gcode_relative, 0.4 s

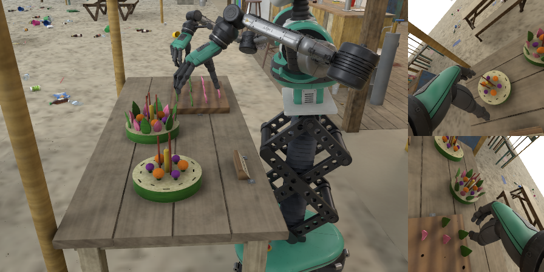R 524 -170 186, 2 -6 -100, 44 90 -5, 22, tips 15 28 124, 24 65 125, 6 65 125, -10 41 66, -22 39 60. L 350 402 280, -1 0 -100, -94 -34 0, 96, tips 15 12 123, 21 -106 124, 4 -106 125, -13 -107 122, -28 -104 102. Base. Camera 172 1364 612, 14 -88 -45, -99 -16 0

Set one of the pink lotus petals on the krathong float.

T1 G91 G1 X-8.1 Y-8.9 Z-4.3 A-1.3 B-1.1 C-5.7 S21.1
T1 M100 (thumb) -0.3 0.9 0.5
M100 (base) 0.0 -0.4 0.0
